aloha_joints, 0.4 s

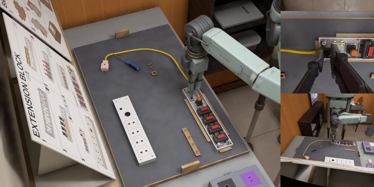R joints -70 98 76 135 74 94 110, 552 7 75, 0 0 -100, -6 100 0, 13. Torso joints 606. Base. Camera 972 861 1124, -17 -63 -76, -96 28 -2
[-1.228, 1.719, 1.320, 2.360, 1.290, 1.638, 1.919, 0.11, 0.606, 0.000, 0.000, 0.000]

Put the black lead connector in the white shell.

[-1.229, 1.709, 1.344, 2.368, 1.315, 1.627, 1.917, 0.00, 0.606, 0.000, 0.000, 0.000]
